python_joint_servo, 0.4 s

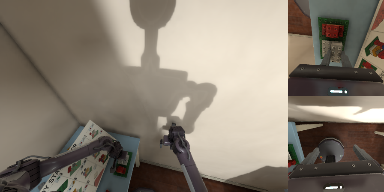R joints -4 1 -15 98 6 -93 9, 421 -139 147, 0 0 -100, 0 -100 0, 110. L joints 19 45 -62 93 -50 -45 102, 347 196 56, 8 -1 -100, 8 100 0, 30. Torso joints 915. Base. Camera 137 10 872, 73 8 -68, 10 -99 0
right.servo_j([-0.068, 0.026, -0.268, 1.704, 0.111, -1.631, 0.158])
right.gripper.move(0.110)
left.servo_j([0.325, 0.780, -1.074, 1.626, -0.867, -0.794, 1.783])
left.gripper.move(0.030)
torso.move(0.915)
base.move(0.000, 0.000, 0.000)

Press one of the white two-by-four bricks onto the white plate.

right.servo_j([-0.060, 0.024, -0.267, 1.695, 0.111, -1.632, 0.158])
left.servo_j([0.325, 0.760, -1.089, 1.576, -0.824, -0.779, 1.742])
left.gripper.move(0.019)
